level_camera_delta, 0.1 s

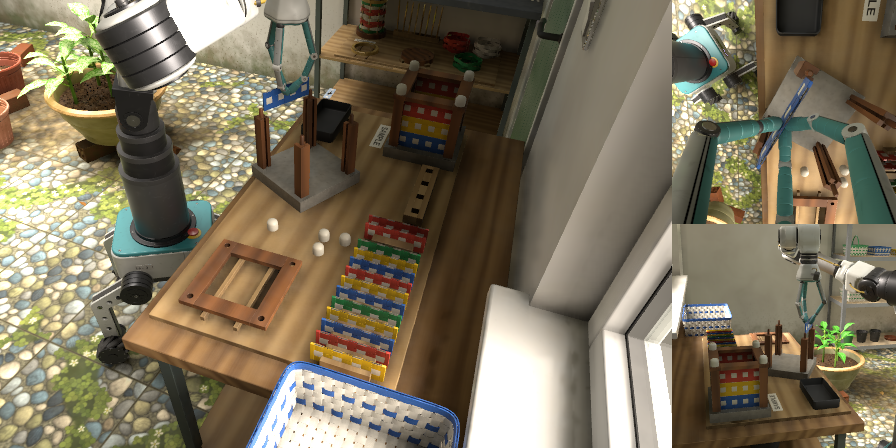R -78 496 968, -2 100 3, 67 3 -74, 0, tips 0 -8 199, 5 4 198, -4 4 199. Base. Camera 1481, 3 67 75, 100 -5 0

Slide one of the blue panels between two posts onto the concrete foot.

R499506500500500500506t500513495i486491494m515489493 B500500500
